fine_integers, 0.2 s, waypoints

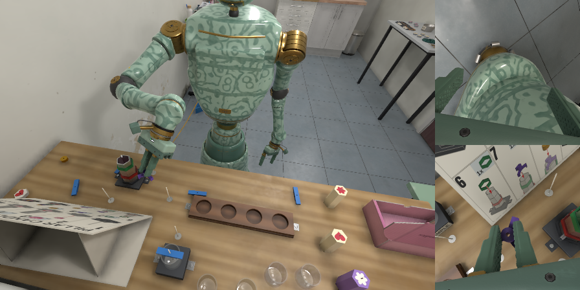R 598 -188 1003, 56 -32 -77, -49 -87 0, 17. L 39 289 473, 39 -18 -90, 61 -68 40, 110. Base. Camera 932 89 1522, -68 -10 -72, -18 98 3
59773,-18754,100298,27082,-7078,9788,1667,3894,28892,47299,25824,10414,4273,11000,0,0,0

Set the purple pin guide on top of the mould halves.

57660,-23220,101961,27043,-7165,9643,985,3892,28889,47296,25829,10416,4270,11000,-3,-13,-1
